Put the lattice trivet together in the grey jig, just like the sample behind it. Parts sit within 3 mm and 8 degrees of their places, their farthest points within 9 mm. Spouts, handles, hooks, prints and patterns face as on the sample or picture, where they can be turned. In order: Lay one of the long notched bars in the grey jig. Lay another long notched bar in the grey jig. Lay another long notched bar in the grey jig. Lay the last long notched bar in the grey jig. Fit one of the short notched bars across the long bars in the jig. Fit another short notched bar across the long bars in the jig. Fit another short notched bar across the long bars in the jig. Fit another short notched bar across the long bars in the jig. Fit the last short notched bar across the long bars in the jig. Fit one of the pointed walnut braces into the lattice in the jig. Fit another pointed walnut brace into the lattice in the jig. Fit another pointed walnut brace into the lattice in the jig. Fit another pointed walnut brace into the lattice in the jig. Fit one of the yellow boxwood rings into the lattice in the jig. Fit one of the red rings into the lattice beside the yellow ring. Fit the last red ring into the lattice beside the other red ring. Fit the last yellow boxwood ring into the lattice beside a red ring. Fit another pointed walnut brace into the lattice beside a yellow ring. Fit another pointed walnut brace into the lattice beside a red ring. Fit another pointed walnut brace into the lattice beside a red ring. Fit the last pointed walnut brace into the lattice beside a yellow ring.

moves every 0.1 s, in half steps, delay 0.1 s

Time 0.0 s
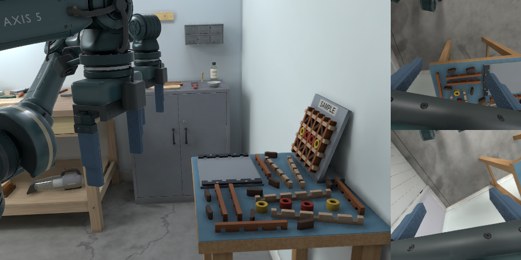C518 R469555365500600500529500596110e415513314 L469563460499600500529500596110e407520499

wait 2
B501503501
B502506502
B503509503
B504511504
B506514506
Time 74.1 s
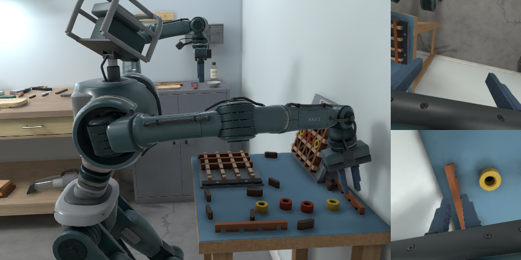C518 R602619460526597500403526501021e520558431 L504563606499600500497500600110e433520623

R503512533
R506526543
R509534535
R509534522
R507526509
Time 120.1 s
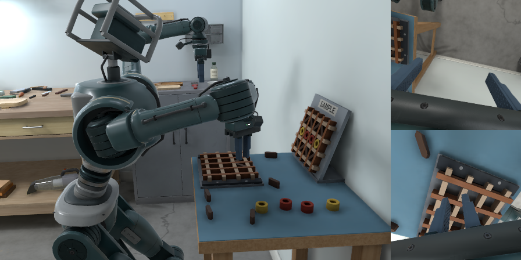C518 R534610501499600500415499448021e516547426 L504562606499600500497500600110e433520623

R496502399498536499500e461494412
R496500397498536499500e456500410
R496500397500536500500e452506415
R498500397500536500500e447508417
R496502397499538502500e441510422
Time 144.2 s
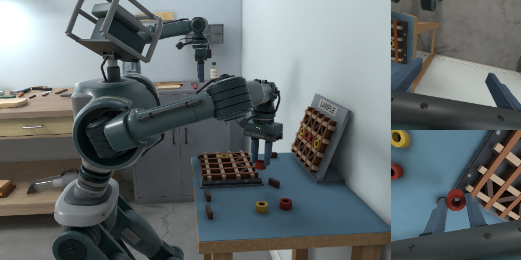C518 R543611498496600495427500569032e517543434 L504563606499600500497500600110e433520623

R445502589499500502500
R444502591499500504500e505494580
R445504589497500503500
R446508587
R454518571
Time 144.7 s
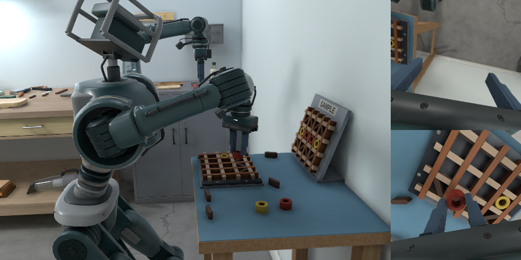C518 R529611521494600493427500569032e518543455 L504563606499600500497500600110e433520623

R469524551499500502500
R485524524
R495518507
R498512499
R499508497
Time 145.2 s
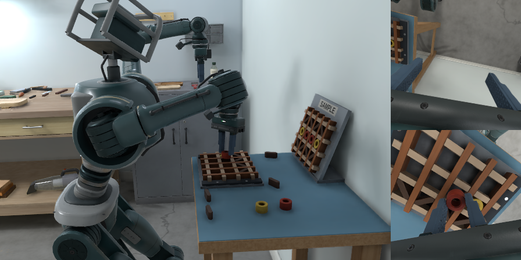C518 R523616530493599493427500569032e518546461 L504563606499600500497500600110e433520623

hold
hold
hold
R502502501
R502506501503500499500
R501506503
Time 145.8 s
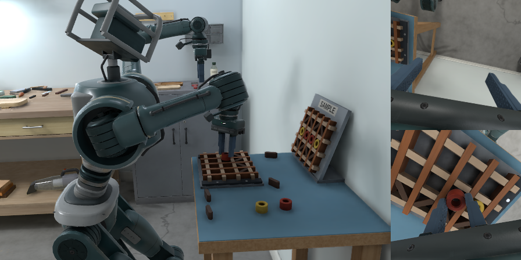C518 R523618530493600493427500569032e519547461 L504563606499600500497500600110e433520623

R501504503503500497500
R502502501507500492500
R501502498513500488500e498484476
R499510497
R499518497
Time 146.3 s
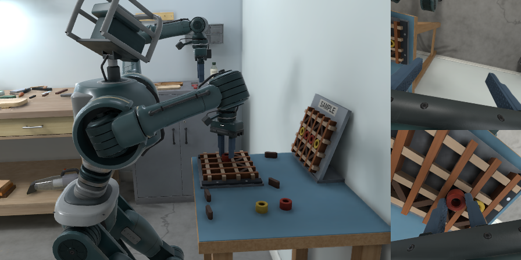C518 R523619530500600500427500568032e518545458 L504563606499600500497500600110e433520623

R500522500500500500500
R500522500
R500516500
hold
hold
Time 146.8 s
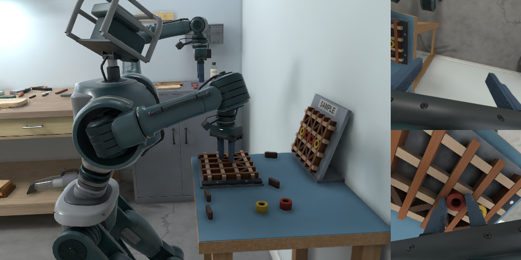C518 R523622530500600500427499569032e519546458 L504562606499600500497500600110e433520623

R500504500500500500510
R500502500500500500509
R503500499
R503496499
R501488498
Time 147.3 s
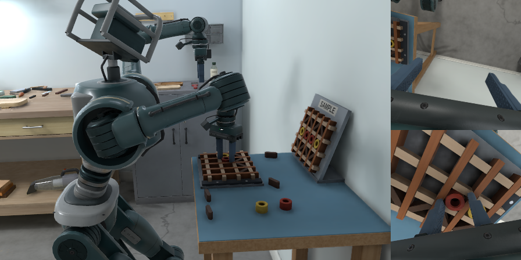C518 R523621530500600500427500569041e519546458 L504563606499600500497500600110e433520623

R498482499500500500496
R498484499
R500492500500500500482
hold
R500502500
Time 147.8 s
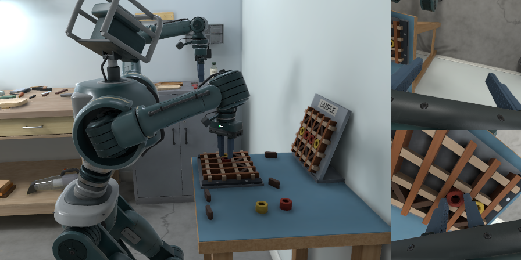C518 R523618530500600501427499569019e519545457 L504563606499600500497500600110e433520623

R500504500
R500506500
R500512500
R500520500
R500520500
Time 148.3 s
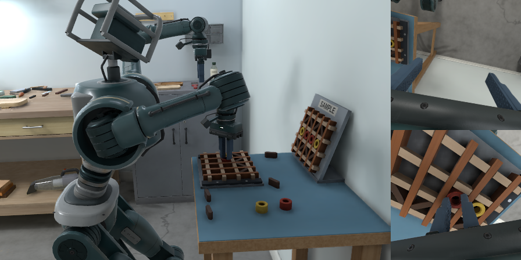C518 R523621530500600501427500569019e519546457 L504562606499600500497500600110e433520623

R500518500497500501500
R501514498
R501518498
hold
hold
R499496497e497490501
